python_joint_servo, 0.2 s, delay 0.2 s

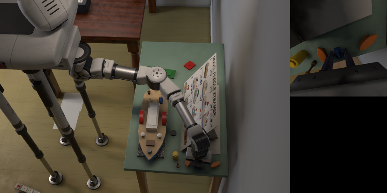R joints -1 87 97 61 90 82 37, 806 -324 15, 0 0 -100, 99 -13 0, 32. Torso joints 591. Base. Camera 736 -1012 1528, -12 57 -81, 99 10 -7
arm.servo_j([-0.013, 1.512, 1.690, 1.067, 1.566, 1.438, 0.642])
arm.gripper.move(0.032)
torso.move(0.591)
base.move(0.000, 0.000, 0.000)

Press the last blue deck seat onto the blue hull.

arm.servo_j([-0.013, 1.511, 1.690, 1.066, 1.567, 1.437, 0.643])
arm.gripper.move(0.010)
